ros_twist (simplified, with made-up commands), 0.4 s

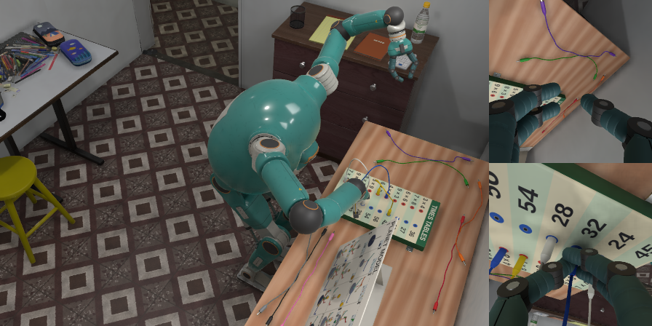R 376 -55 822, -3 57 -82, -90 -38 -22, 0, tips 0 -4 144, 12 0 145, -12 12 146. L 369 401 1078, 45 -22 -86, 80 54 28, 21, tips 0 19 145, 12 -19 147, -12 -18 146. Base. Camera 558 -1258 2193, -33 61 -72, 88 48 0

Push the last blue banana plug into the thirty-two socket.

right_twist: {linear: {x: -0.001, y: 0.008, z: -0.001}, angular: {x: 0.00, y: 0.00, z: 0.00}}
right_gripper: {position: 0.000}
right_thumb: {thumb_x: 0.000, thumb_y: 0.000, thumb_z: 0.000}
right_index: {index_x: 0.000, index_y: 0.000, index_z: 0.000}
right_middle: {middle_x: 0.000, middle_y: 0.000, middle_z: 0.000}
left_twist: {linear: {x: 0.000, y: 0.000, z: 0.000}, angular: {x: 0.00, y: 0.00, z: 0.00}}
left_gripper: {position: 0.021}
left_thumb: {thumb_x: 0.000, thumb_y: 0.000, thumb_z: 0.000}
left_index: {index_x: 0.000, index_y: 0.000, index_z: 0.000}
left_middle: {middle_x: 0.000, middle_y: 0.000, middle_z: 0.000}
cmd_vel: {linear: {x: 0.000, y: 0.000}, angular: {z: 0.000}}
